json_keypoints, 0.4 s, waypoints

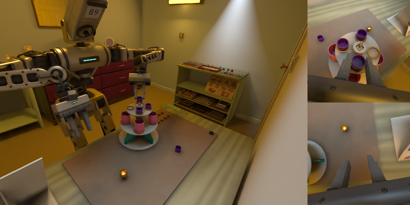R 428 -250 192, 42 1 -91, 3 -100 0, 37. L 430 52 228, 49 -55 -67, -75 -66 0, 28. Base. Camera 883 -454 547, -52 72 -46, 79 61 6
{"right": {"points": [377.3, -251.4, 301.3, 426.9, -221.5, 192.4, 428.3, -278.1, 192.3]}, "left": {"points": [371.1, 118.7, 308.7, 412.2, 36.5, 228.0, 447.8, 68.0, 228.1]}, "base": [0.0, 0.0, 0.000]}

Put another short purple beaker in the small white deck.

{"right": {"points": [377.4, -251.7, 301.9, 426.3, -221.5, 192.8, 428.1, -278.1, 192.6]}, "left": {"points": [371.1, 118.7, 296.8, 413.5, 37.6, 216.0, 446.5, 66.8, 216.1]}, "base": [0.0, 0.0, -0.001]}
